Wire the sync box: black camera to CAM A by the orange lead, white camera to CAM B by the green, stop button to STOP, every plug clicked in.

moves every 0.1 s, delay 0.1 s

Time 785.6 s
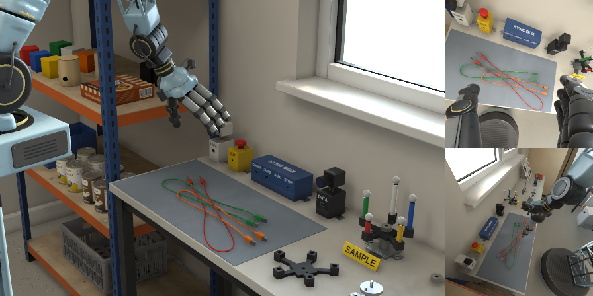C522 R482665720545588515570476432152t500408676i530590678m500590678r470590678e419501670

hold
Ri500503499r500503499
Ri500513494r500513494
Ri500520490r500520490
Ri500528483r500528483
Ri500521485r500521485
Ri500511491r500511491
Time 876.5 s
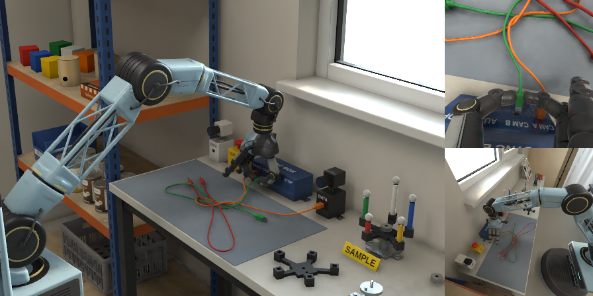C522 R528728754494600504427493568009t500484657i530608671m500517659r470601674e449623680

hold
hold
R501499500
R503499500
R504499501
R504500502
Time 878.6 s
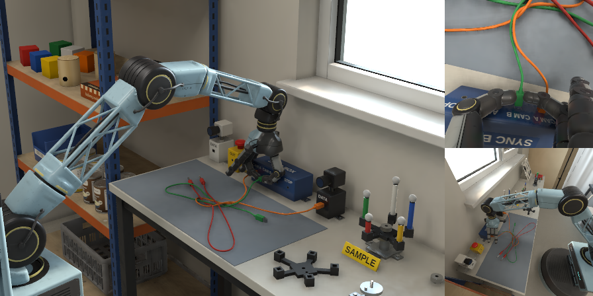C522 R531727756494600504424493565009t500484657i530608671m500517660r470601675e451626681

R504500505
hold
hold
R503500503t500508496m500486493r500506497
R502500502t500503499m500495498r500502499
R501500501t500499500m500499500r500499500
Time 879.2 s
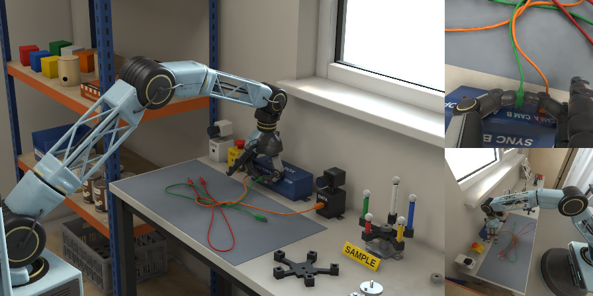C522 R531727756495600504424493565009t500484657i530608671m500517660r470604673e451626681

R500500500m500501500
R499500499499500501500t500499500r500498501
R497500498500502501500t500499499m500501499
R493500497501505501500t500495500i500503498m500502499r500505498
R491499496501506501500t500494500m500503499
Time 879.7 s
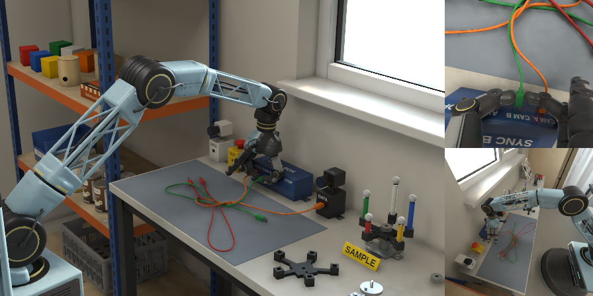C522 R530727756494600505426492566014t500482657i530608671m500519660r470602674e451625681

R492498496501506501500
R494499497501504501500t500498500m500500501
Rm500499500
Ri500507495m500499500r500509494
Ri500511492r500510493
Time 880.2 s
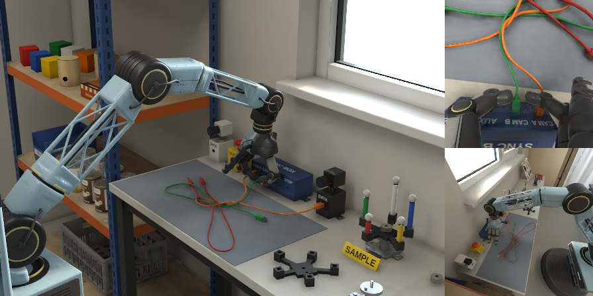C522 R527727754493600507431490572020t500477657i530610669m500521660r470605672e448622679

R500500500i500510492r500515488
Rr500511492
Rt500503500i500506494m500497500r500512490
Rt500505500m500495500
hold
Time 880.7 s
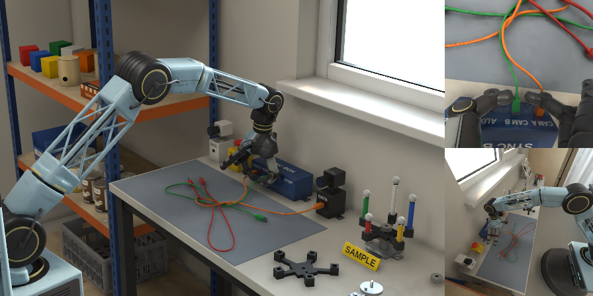C522 R527727754493600507431490571018t500478657i530622659m500519660r470622660e449622679

Rt500504500m500495500
Rm500495500
Rt500498500m500495500
Rm500495500
Rm500495500
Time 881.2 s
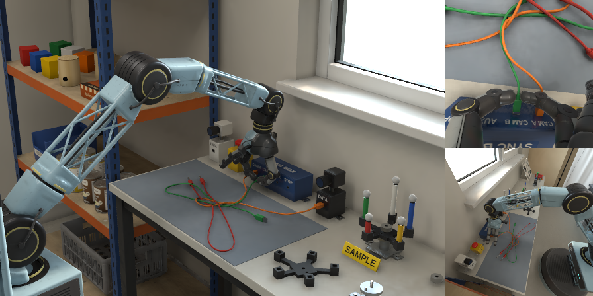C522 R527727754493600507431490571007t500481658i530624656m500512660r470624657e449622679

Rt500501500m500498500
Rt500505498i500499502m500495497r500498501
Rt500507497i500495504m500493495r500493506
Ri500493506r500493506
Rt500505498i500492506m500494497r500492506
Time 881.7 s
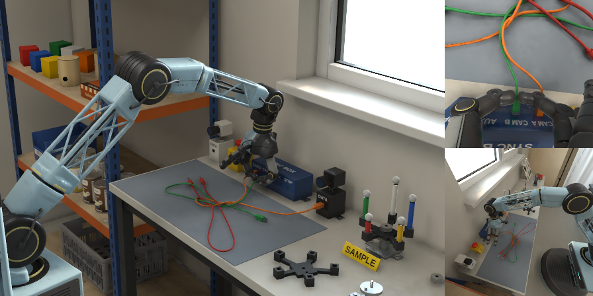C522 R527727754493600507431490571001t500483657i530621659m500507658r470621660e449622679

Rt500506498i500492506m500492496r500492506
Rt500507497i500492506m500490495r500492506
Rt500509496i500492505m500488494r500492505
Rt500510495i500492505m500486492r500492505
Rt500512494i500492505m500484490r500492505
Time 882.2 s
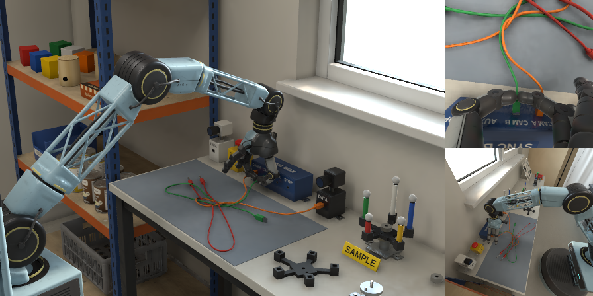C522 R527727754493600507431490572000t500484657i530610668m500507659r470608670e448622679

R501500501i500492505m500483490r500492505
R502500502i500492504r500494503
R503500504i500491504r500497501
R504500505
R506500507t500512493i500496502r500497501
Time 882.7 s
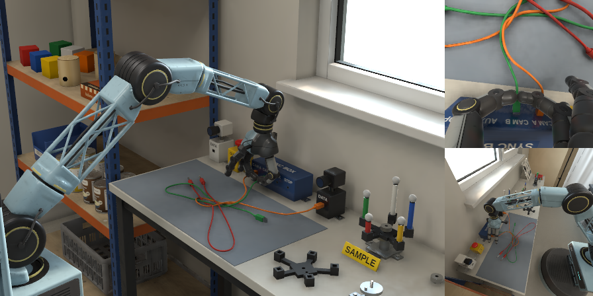C522 R528727755493600507431490572000t500485658i530597675m500506659r470599675e449622679

R507500507
R508500508r500496502
R508501508
R509501508
R508501508
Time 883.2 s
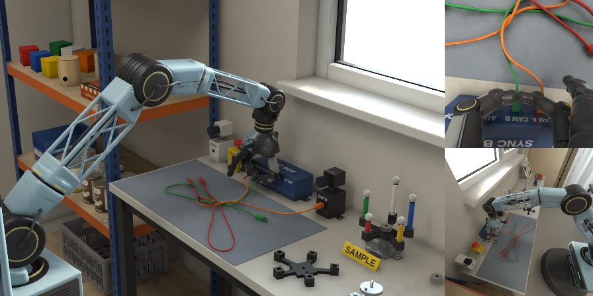C522 R529727756493600507431490572000t500485657i530595676m500507659r470595676e450624680

hold
hold
R507500507
R507500506t500507496i500508497m500490493r500508496
R505500504t500498499i500520489m500504498r500517491
R503500502t500492500i500522487m500514500r500528482
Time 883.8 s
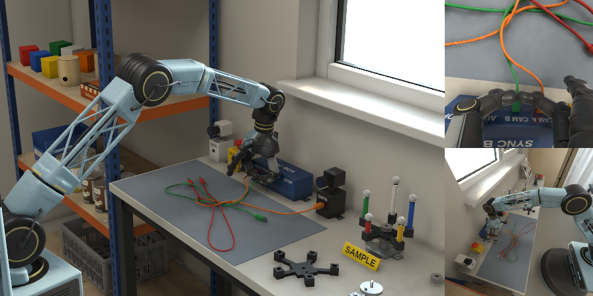C522 R528727756493600507432490572000t500485657i530600674m500507659r470599675e450624680

R501500501t500490501i500518488m500515501
R500499500t500490501i500513490m500514502r500512491
R500497498t500491502m500506501r500505495
R499495497t500496501m500501500r500502498
R498490497500500500500t500500501r500503497
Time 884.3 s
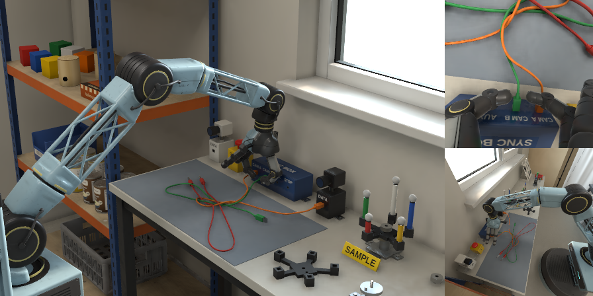C522 R528726755493600507431490572026t500474658i530624658m500523660r470622660e449623680

R497485497501501499500t500502500i500501499
R497479495503504496500m500499500
R497476492506507493500r500504496
R498477488510511489500
R498480484513514487500
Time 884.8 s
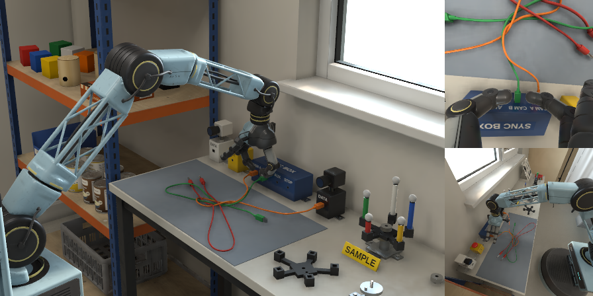C522 R527718753501599513435491576024t500475658i530623658m500522660r470622659e444616675

R498484481515517486500r500503497
R498488478516518486500
R498492474517520488500r500503497
R498494471517521490500
R499496468516523494500
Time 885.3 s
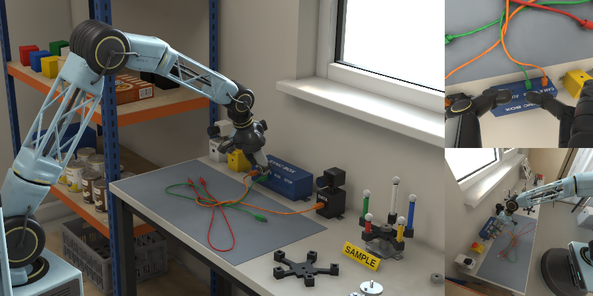C522 R527711743529590533458480589024t500475658i530623658m500522660r470621660e426598660

R499498466514523497500r500503497
R499500465512524502500
R500503465509525506500
R501505466506525510500r500503497
R501506468504524513500
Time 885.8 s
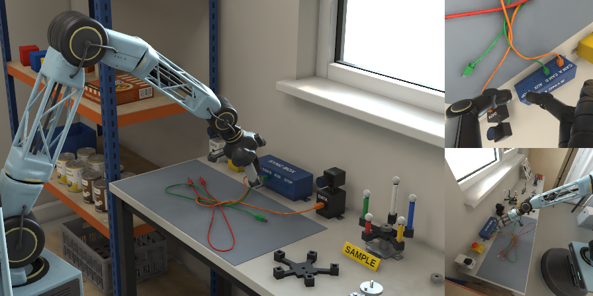C522 R527711726544582536498461592023t500475658i530623658m500522660r470620661e415591651

R501507470501523515500r500503497
R502509472498522517500r500503497e502506518
R502511475495521519500r500503497
R503512478493520520500r500503497
R503514480492519520500
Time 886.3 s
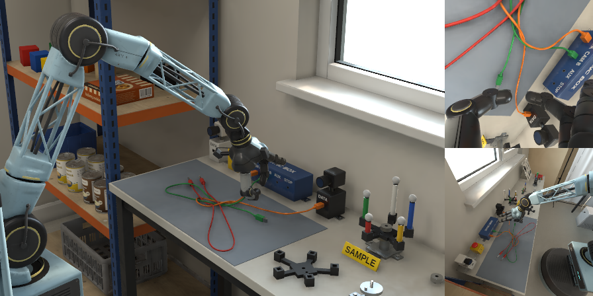C522 R528715711530593521543467584023t500475658i530623658m500522660r470617664e414592657

R502517484492517520500i500502498
R502518487492514517500
R502516491493511513500
R501513494495507508500r500506495
R501509497498503505500
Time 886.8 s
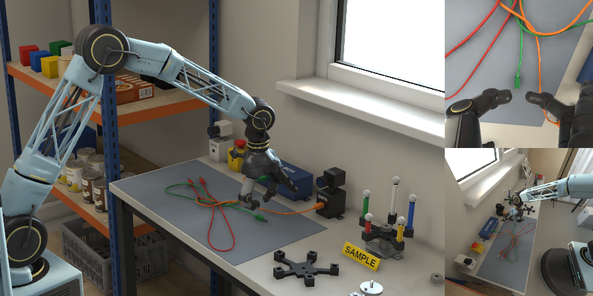C522 R528723704506600505569492572023t500475658i530623659m500522660r470616665e426600667

R500505499499501502500
Rr500505496
R500500500r500505496
Rr500505496
Rr500504496
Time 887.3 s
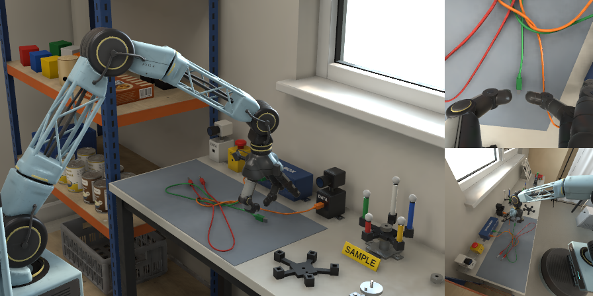C522 R528725703504600503571495571023t500475658i530623659m500522660r470622660e428603669

R499501501
R499504502r500503497
R498509503500499500500
R498514504r500503497
R497516503500499500500r500504496
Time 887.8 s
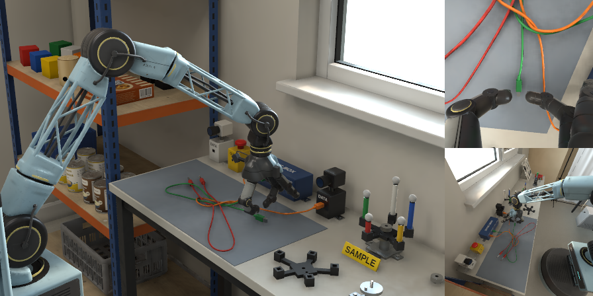C522 R528727704503600503570495571023t500475658i530623659m500522660r470622660e429603669

R498517502
R499515501
R500513500
R499509500
R500505500
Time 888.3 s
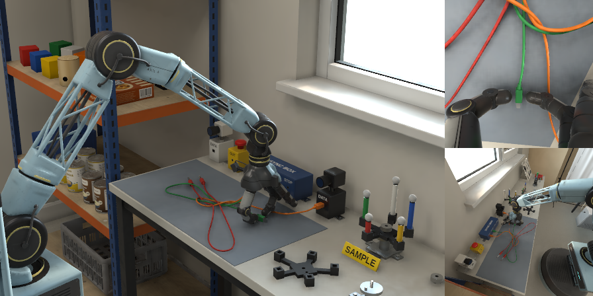C522 R527735705503600503570496572023t500475658i530623659m500522660r470621660e431605671

hold
hold
R500501500t500503500i500502498m500497500r500503497
Rt500505500m500495500
hold
Rt500504500m500495500r500504496
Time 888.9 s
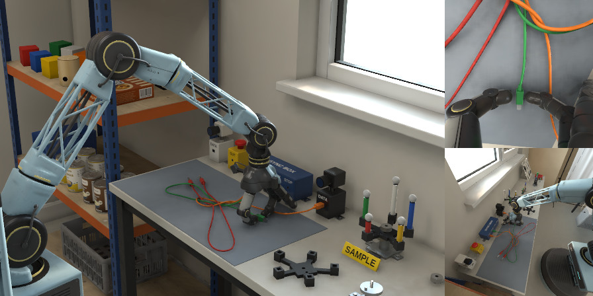C522 R527735705503600503570496572020t500477658i530622659m500520660r470621661e432606672

Rt500503500m500495500
Rt500503500m500495500
Rt500503500m500495500
Rt500499500m500499499
Rt500501499i500501499m500497498r500503497
Rt500503498i500497503m500494496r500499501
Ri500493506m500493496r500495504
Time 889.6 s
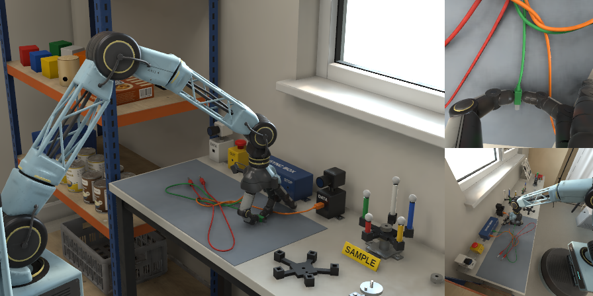C522 R527735705503600503570495572010t500480657i530621660m500514660r470619662e432606672

Rt500505499i500491507m500493497r500493505
Ri500491506r500493505
Ri500493505r500492505
Rt500504498i500493505r500492505
Ri500492505m500492496r500492505
